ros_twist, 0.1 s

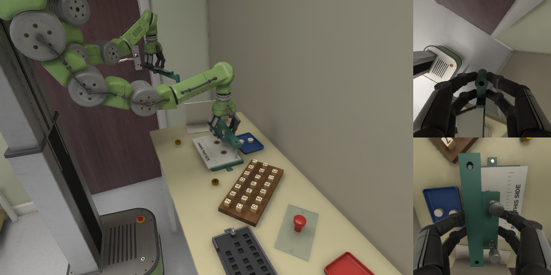R 596 -68 901, 0 0 -100, -99 -10 0, 51, tips 18 -33 146, 18 34 146, -18 34 146, -18 -33 146. L 378 490 1008, 0 0 -100, 83 56 0, 11, tips 19 13 145, 18 -14 145, -18 -14 145, -18 13 146. Base. Camera 324 -962 1514, 18 81 -57, 97 -24 -4

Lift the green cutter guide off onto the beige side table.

right_twist: {linear: {x: -0.007, y: -0.012, z: 0.100}, angular: {x: 0.00, y: 0.00, z: 0.00}}
right_gripper: {position: 0.036}
right_thumb: {thumb_x: 0.000, thumb_y: 0.000, thumb_z: 0.000}
right_index: {index_x: 0.000, index_y: 0.000, index_z: 0.000}
right_middle: {middle_x: 0.000, middle_y: 0.000, middle_z: 0.000}
right_ring: {ring_x: 0.000, ring_y: 0.000, ring_z: 0.000}
left_twist: {linear: {x: 0.000, y: 0.000, z: 0.000}, angular: {x: 0.00, y: 0.00, z: 0.00}}
left_gripper: {position: 0.000}
left_thumb: {thumb_x: 0.000, thumb_y: 0.000, thumb_z: 0.000}
left_index: {index_x: 0.000, index_y: 0.000, index_z: 0.000}
left_middle: {middle_x: 0.000, middle_y: 0.000, middle_z: 0.000}
left_ring: {ring_x: 0.000, ring_y: 0.000, ring_z: 0.000}
cmd_vel: {linear: {x: 0.000, y: 0.000}, angular: {z: 0.00}}
